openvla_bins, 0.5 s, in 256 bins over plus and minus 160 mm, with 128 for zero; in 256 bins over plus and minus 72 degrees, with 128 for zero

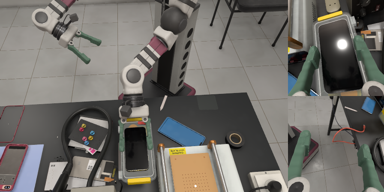R -203 -178 924, 82 50 27, -27 76 -59, 95. L -24 150 713, 6 100 4, -100 6 -4, 69. Camera 755, 0 -61 -79

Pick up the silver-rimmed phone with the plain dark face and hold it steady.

128 128 128 128 128 128 242 127 97 117 128 128 128 152
